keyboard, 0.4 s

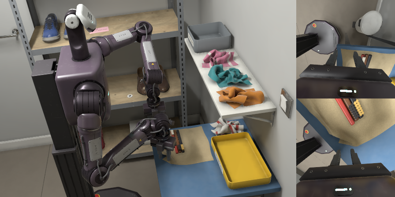R -28 1161 1183, 0 100 0, 91 0 -41, 31. L -64 1147 1424, 0 100 1, 100 0 10, 50. Base. Camera 1207, -5 57 82, 100 9 0

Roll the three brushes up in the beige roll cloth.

R> a1 f9 w10 e13 x3 L> d1 f18 s9 x17
